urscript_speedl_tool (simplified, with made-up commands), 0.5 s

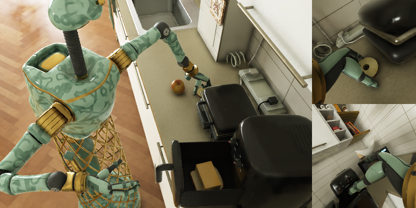R -88 784 417, 84 8 54, 55 -18 -82, 81, tips 13 -10 103, 18 89 104, 3 90 105. L 232 1111 1038, 7 94 -32, -98 0 -19, 53, tips 13 5 105, 12 -84 105, 5 -36 62. Camera 1121, 0 76 65, 100 1 0

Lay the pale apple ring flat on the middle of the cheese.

right: speedl(in_tool([0.000, 0.000, -0.001, 0.00, 0.00, 0.00]), a=5)
right: rq_move(0)
right: set_thumb([0.000, 0.000, 0.000])
right: set_index([0.000, 0.000, 0.000])
right: set_middle([0.000, 0.000, 0.000])
left: speedl(in_tool([0.000, 0.001, -0.001, 0.00, 0.00, 0.00]), a=5)
left: rq_move(157)
left: set_thumb([0.000, -0.004, 0.001])
left: set_index([0.001, 0.006, 0.000])
left: set_middle([0.000, 0.000, 0.000])
